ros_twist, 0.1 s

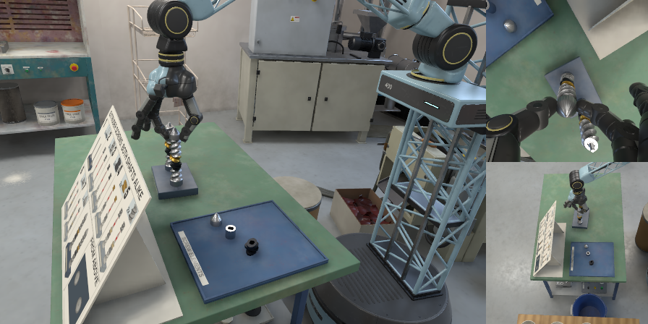R 903 88 182, -1 0 -100, 91 -42 -1, 24, tips 0 -25 176, 30 95 177, 0 22 177, -30 94 176. Camera 948 927 532, -24 -86 -46, -97 24 6

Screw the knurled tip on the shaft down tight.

twist: {linear: {x: -0.002, y: -0.006, z: -0.003}, angular: {x: 0.02, y: -0.01, z: -0.94}}
gripper: {position: 0.008}
thumb: {thumb_x: 0.000, thumb_y: -0.012, thumb_z: 0.009}
index: {index_x: 0.000, index_y: 0.000, index_z: 0.000}
middle: {middle_x: 0.000, middle_y: 0.030, middle_z: 0.018}
ring: {ring_x: 0.000, ring_y: 0.000, ring_z: 0.000}
